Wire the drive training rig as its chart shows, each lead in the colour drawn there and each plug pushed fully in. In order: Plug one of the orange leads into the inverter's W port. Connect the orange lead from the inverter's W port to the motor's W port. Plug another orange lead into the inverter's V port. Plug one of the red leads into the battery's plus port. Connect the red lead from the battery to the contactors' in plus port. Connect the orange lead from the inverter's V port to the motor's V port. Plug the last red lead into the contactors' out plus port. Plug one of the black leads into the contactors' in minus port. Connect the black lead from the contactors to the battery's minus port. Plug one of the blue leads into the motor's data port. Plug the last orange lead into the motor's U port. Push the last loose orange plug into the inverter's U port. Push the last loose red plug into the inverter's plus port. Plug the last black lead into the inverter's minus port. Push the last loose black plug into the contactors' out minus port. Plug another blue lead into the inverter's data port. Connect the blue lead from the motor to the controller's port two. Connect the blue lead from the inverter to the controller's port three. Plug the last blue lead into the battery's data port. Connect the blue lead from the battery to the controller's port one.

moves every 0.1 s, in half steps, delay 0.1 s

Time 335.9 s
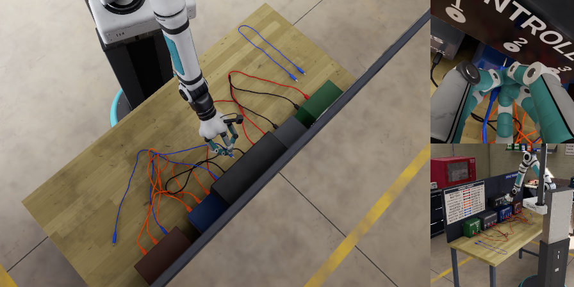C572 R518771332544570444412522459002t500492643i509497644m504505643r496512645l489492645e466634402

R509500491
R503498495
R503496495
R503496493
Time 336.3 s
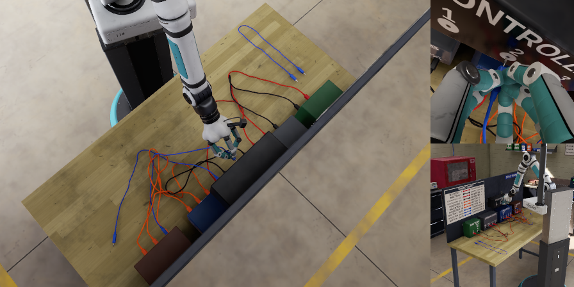C572 R521771329543570444411522460002t500492643i509497644m504505643r496512645l489491645e467635401

R503498493
R505498493498500498500t500513491i478507483m488483484r512477481l524514481
R505498493t500511493i481506486m489485487r510479484l521513484
R507498493497500496500t500513491i478507483m488483484r512477481l524514481
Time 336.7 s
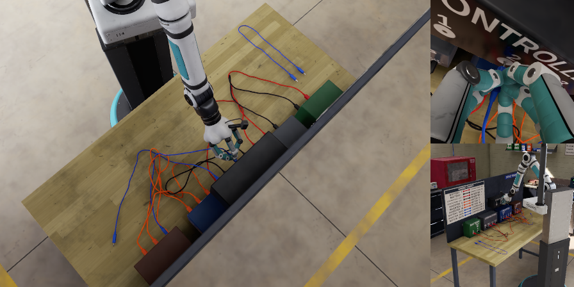C572 R522771328544570443411523459002t500492643i509497644m504505643r496512645l489492645e467636401

R507498493495500497500t500515489i476508480m486481481r514474478l526515478
R509498491
R510498488498500498500t500514490r514474479
R512496486
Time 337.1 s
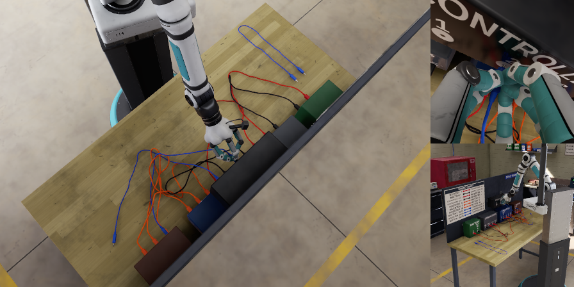C572 R523771327544569442412523459002t500493642i509497643m503505642r496512645l489492645e468637400

R512498486
hold
R508498489
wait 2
R512498486
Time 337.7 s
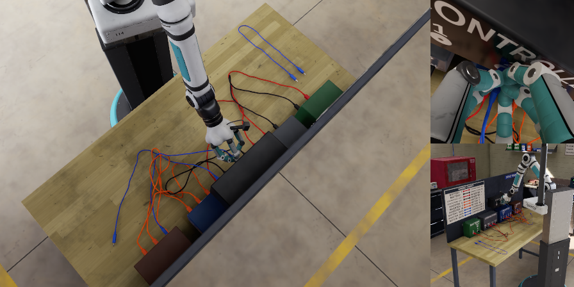C572 R523771327544569442411523459002t500493642i509497643m503506642r495513645l489492645e468637400

hold
R514498486
hold
Ri476507481
hold
R512498486m487481482r514475479l527513479
R507498491t500506495i485504488m493488489r509482486l518510486
R502498498t500491502i503498499m504504500r498498497l500504497
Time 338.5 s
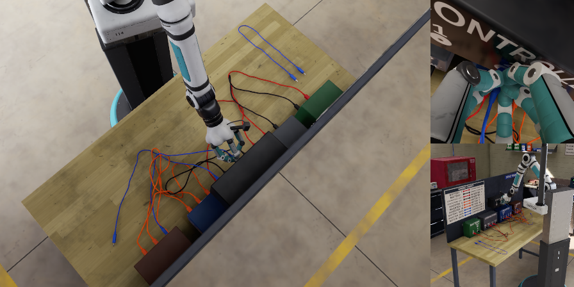C572 R523771327544569442411523460002t500493642i509498643m503506642r495513645l489492645e468637400

R500498500t500481504i516494503m513516504r489509501l486499501
R496498503t500481504i517495504m513517505r488510502l484499502
R492496503i520494505r488510503l484499503
R494492503i520494505r492506501l493499501
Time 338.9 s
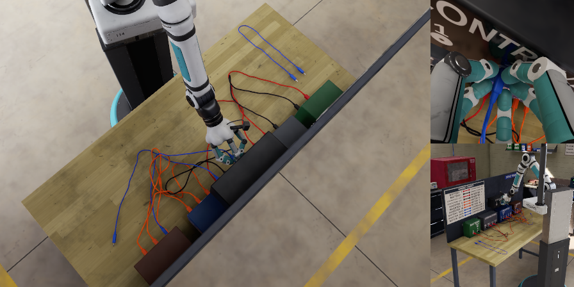C572 R523771327544568442412523459029t500476646i513496642m512517645r488519645l479492645e468637400

R494492503i519494504r498501500l499500500
R493492505i518493504r501499500
R489488508i516494504
R484480513i513495503
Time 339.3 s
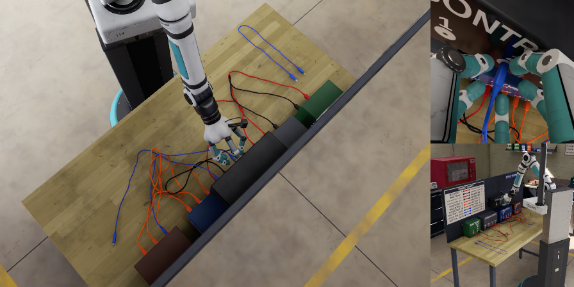C572 R522771329545568442412523459041t500471647i526492645m516523647r482524647l472491647e468636401

R475470522
R468462529i502498501
R470458529i492502499
R475460524i490503498
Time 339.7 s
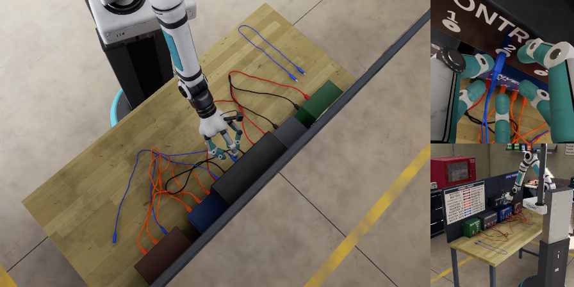C572 R517765333545568442412523459041t500471647i538488648m516523647r483523647l473491646e463631406

R484476515i491503498
Ri495502499
hold
hold
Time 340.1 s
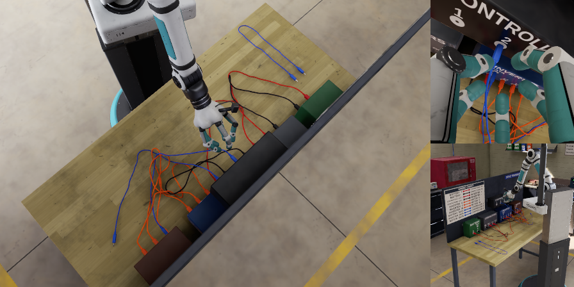C572 R514760336545568442412523459041t500471647i528490647m516523647r483523647l473491646e459626411

R483498505500504500500
R464498506500510500500
R448506494500514500500
R436518480502516500500
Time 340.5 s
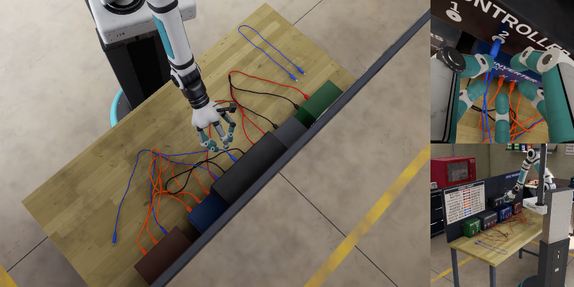C572 R511760336543568440410523462041t500471647i527491646m516523647r483523647l473491646e458626411

R428528467502518500500
R423536460502520502500
R422538454502520502500
R422540454500518502500
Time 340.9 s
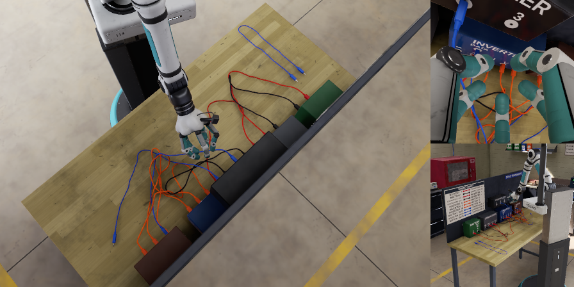C572 R496766329534569436406523475041t500471647i527491646m516523647r483523647l473491646e456629404

R423540451500518502500
R425540451502518500500
R425542449502516500500
R425544449500516502500
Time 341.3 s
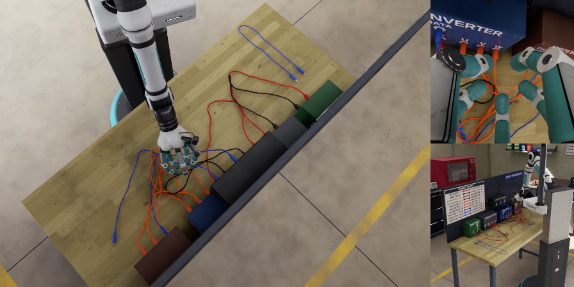C572 R479775318525570433403523488041t500471647i527491646m516523647r483523647l473491646e452636393

R427544449500516502500
R429544450502516500500
R431544448502516500500
R431546448500518502500
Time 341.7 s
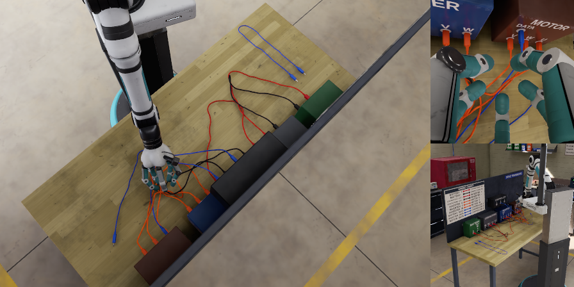C572 R463786306517571432403523500041t500471647i527491646m516523647r483523647l473491646e446645382

R431546448500518502500
R431546448502516500500
R433548448502516500500
R433550450500516502500
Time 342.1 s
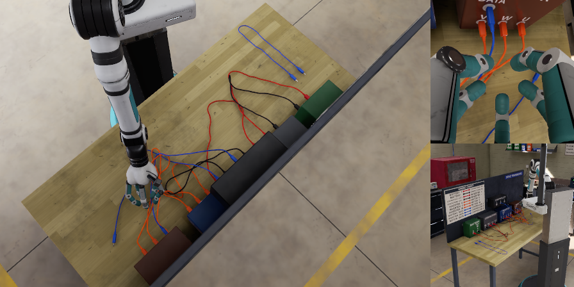C572 R448797294508572431403522513041t500471647i527491646m516523647r483523647l473491646e439656374

R435550449500516502500
R435550449502518500500
R437554449502518500500
R442556451502518500500
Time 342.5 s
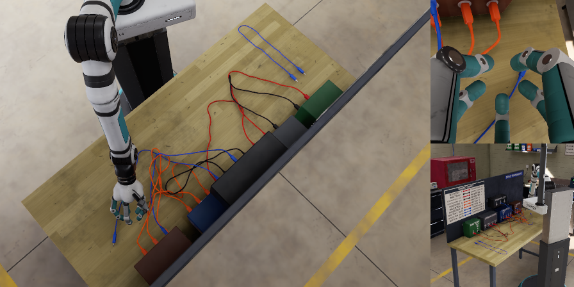C572 R433808282499573432406522525041t500471647i527491646m516523647r483523647l473491646e433669367

R449552457500516500500
R459548468500516500500
R473540480500514502500
R486530488500510502500
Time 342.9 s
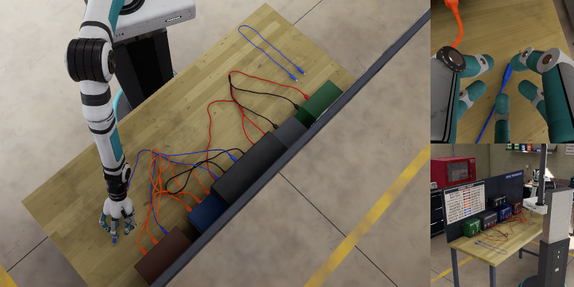C572 R421821272490574434410522537041t500471647i527491646m516523647r483523647l473491646e429684363

R495514497500506500500
hold
hold
hold
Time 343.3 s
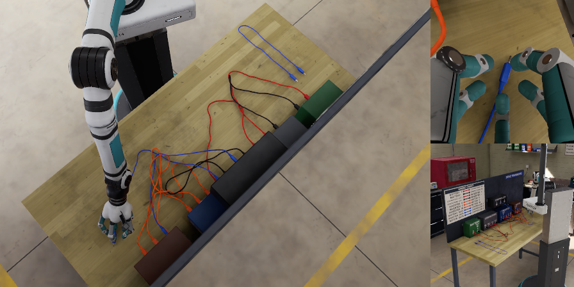C572 R419825270487574434412521542041t500471647i527491646m516523647r483523647l473491646e429689362

hold
R500498502
hold
R500498502
hold
R500498502
R498498500
R486502490500498500500
R474508478500494500500
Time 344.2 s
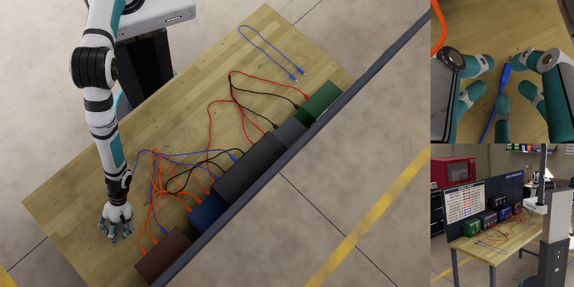C572 R419825270487574434412521542041t500471647i527491646m516523647r483523647l473491646e429690362

R474512476500494500500
R478514479500494500500
R488518490
R496518499
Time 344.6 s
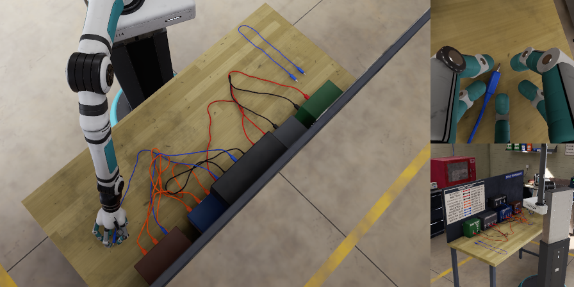C572 R414829265489574434410521538041t500471647i527491646m516523647r483523647l473491646e425695362

R500516502
R500512502
hold
hold
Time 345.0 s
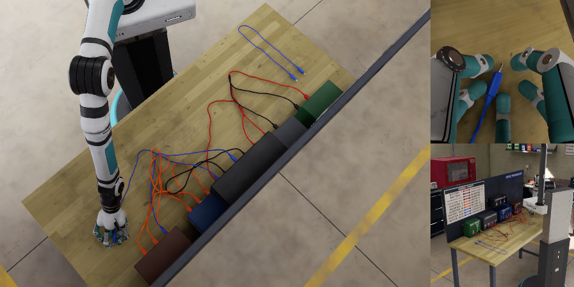C572 R414832265490574434410521538039t500471647i527491646m516523647r486522646l475491646e425699361

Rt500502500i499501500m499498500r499499501l499501501
Rt500505500i495502500m497495500r501496501l502502501
Rt500508500i492503500m495493500r502494501l505503501
Rt500510500i490503500m494491500r504492501l508504501
Rt500511500i489503500m493491500r505491500l509504501
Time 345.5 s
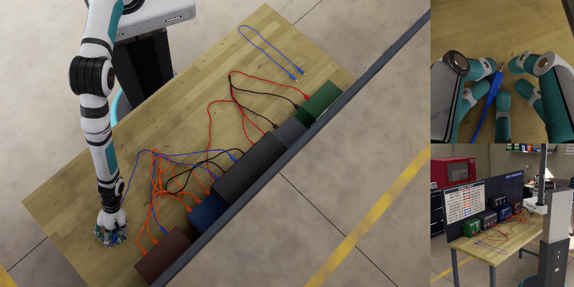C572 R414832265490575434410521538028t500478647i522493647m513518647r488518647l479492646e425700361

Rt500505500m496495499r499499500l502502500
Rt500505500m496495499l497501499
Rt500502499i497501498m497496498r502494497l506504497
Rt500509495i488504492m492489492r510484492l516507492
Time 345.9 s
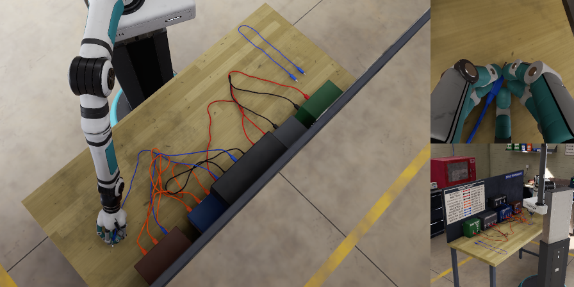C572 R414832265490574434410521538014t500486647i513496647m508510647r490516647l482493647e425700361

Rt500516490i479507484m487482484r516476484l527510484
Rt500519486i474509479m484478478r517472477l530514477
Rm486480480l527514478
Rt500516488m486480481
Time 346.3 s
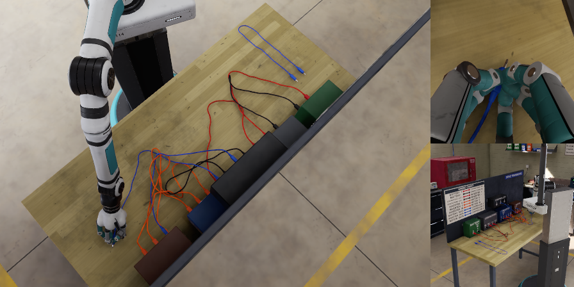C572 R414832265490574434410521538003t500492643i509497643m504506643r496512645l489492645e425700361

hold
Rt500515489
hold
hold
R501490508
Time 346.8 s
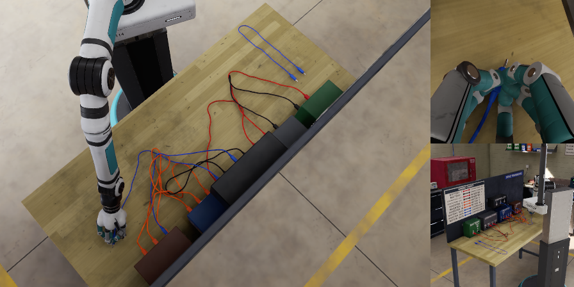C572 R414832265490574434410521538002t500492643i509497643m504506643r496512645l489492645e425700361

R500478514500496500500
R499466520500494500500
R496456527498494500500
R495442533498492500500
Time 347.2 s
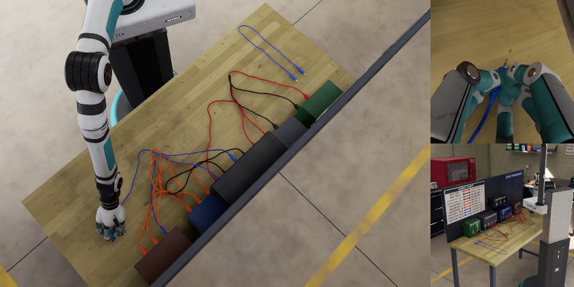C572 R414827268491574434409521535002t500492643i509497643m504506643r496512645l489492645e424694362

R494430539500490500500
R493418546500488500500
R494412552498486500500
R494410554500486500500
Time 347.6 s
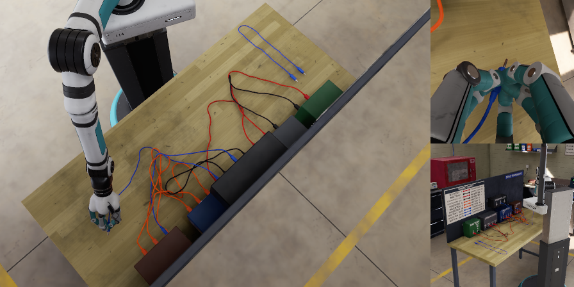C572 R413811277497574432406521527002t500492643i509497643m504506643r496512645l489492645e422677365

R499410555500486500500
R503410554498486500500
R505410556498486500500
R511412557500484500500
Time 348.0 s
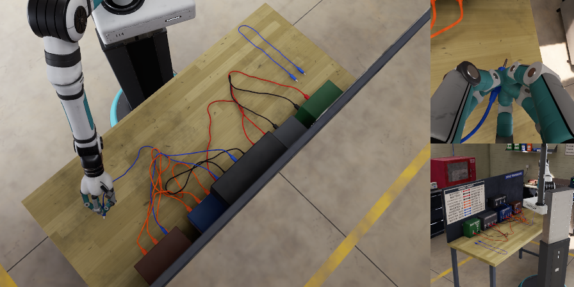C572 R413791289504573431404521517002t500492643i509497643m504505643r496512645l489492645e419656374

R517414558500484500500
R525416557500482498500
R535420557498482498500
R548430557498482500500
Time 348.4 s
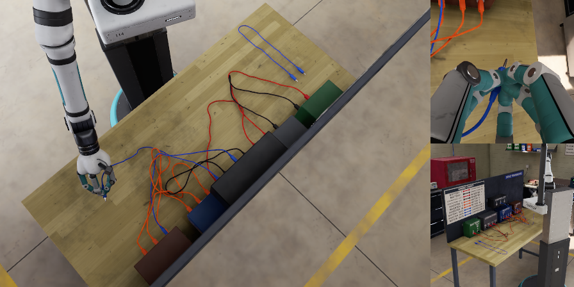C572 R418773301513572432402521504002t500492643i509497643m504505643r496512645l489492645e419639388

R561440555500480500500
R573452551500480498500
R582464548498480498500
R590476542498482498500
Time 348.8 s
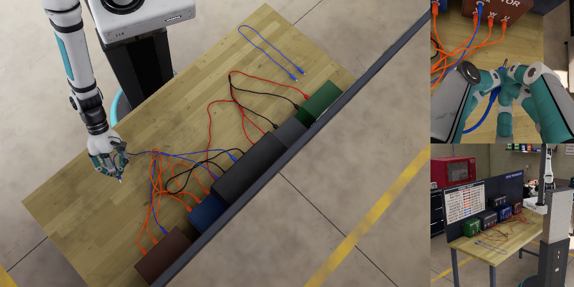C572 R433761313523571434403522490002t500492643i509497643m504505643r496512645l489492645e424627401

R595486536500482498500
R598496531500482498500
R597502527498484500500
R599508523498486498500
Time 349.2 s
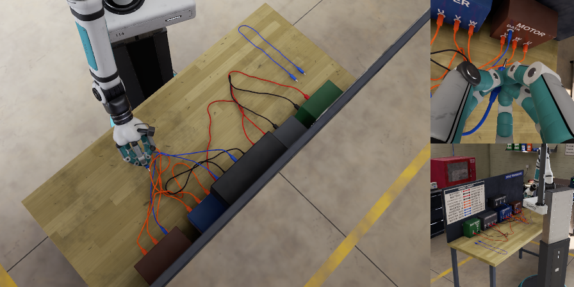C572 R454758320531571436405522477002t500492643i509497643m504505643r496512645l489492645e432624407

R598512519500486498500
R598516515500484498500
R599520511498484498500
R596524505498486498500
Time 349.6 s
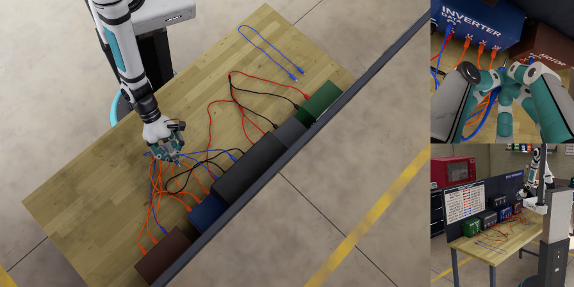C572 R477762324538570440408522467002t500492643i509497643m504505643r496512645l489492645e441625405

R593526499500486498500
R584526495500488498500
R571524489500488498500
R550520484500490498500
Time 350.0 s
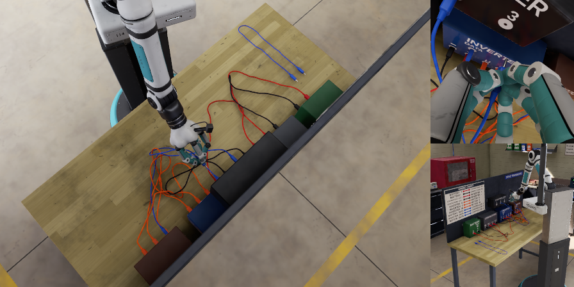C572 R498768323544569443412522458002t500492643i509497643m504505643r496512645l489492645e452631399

R532516485498494498500
R515508492498496500500
R502500498500498500500
hold
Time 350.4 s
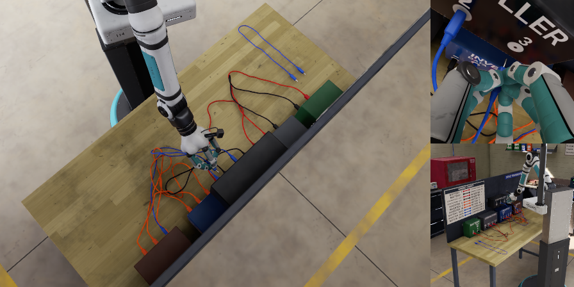C572 R504771320547569445414522454002t500492643i509497643m504505643r496512645l489492645e457636395

hold
hold
hold
R496498501
R494498501
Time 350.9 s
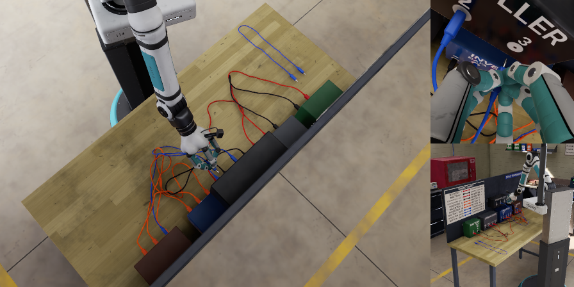C572 R504771320547569445414522454002t500492643i509497643m504505643r496512645l489492645e456636395

hold
hold
hold
R505498491500506500500
R511498482500510500500
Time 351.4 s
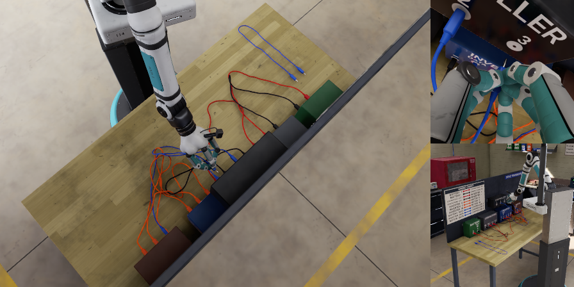C572 R504771320547569445414522454002t500492643i509497643m504505643r496512645l489492645e456636395

R512498484
R507498491500502500500
R503496493
R503496495
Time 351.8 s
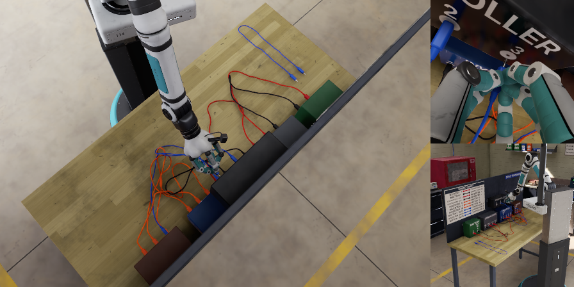C572 R507771317545569443412522458002t500492643i509497643m504505643r496512645l489492645e458637394

R503498495
R503498493
R505498493
R505498493497500496500
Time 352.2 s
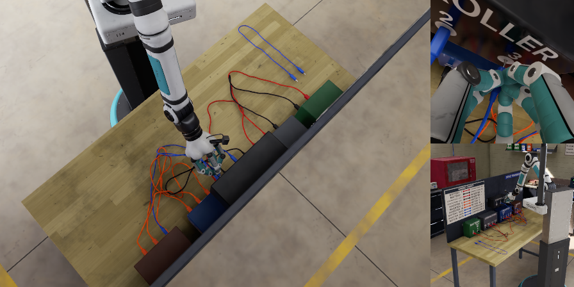C572 R508771315544569443412522458002t500492643i509497643m504505642r496512645l489492645e459638394

R505498493
R507498493497500496500
R509496491
R510498488496500499500
